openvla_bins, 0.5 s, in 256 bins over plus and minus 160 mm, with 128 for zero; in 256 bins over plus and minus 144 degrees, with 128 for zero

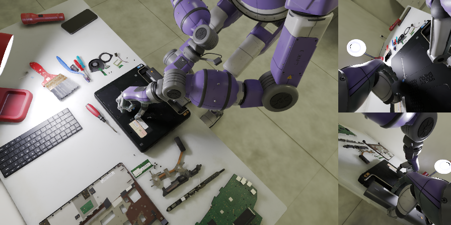R 9 -87 902, -23 54 81, -73 45 -51, 43, tips 14 17 124, 24 74 126, 6 75 125, -10 43 56. L -132 -1 833, -32 71 63, 87 49 -10, 35, tips 14 -21 125, 23 -71 125, 7 -72 125, -10 -40 66. Base. Camera 788, 8 -45 -89

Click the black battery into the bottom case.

120 111 131 119 119 130 126 129 127 128 128 130 128 128 129 128 128 127 135 128 128 129 128 128 128 99 128 128 128 129 127 129 128 128 128 128 128 128 128 128 128
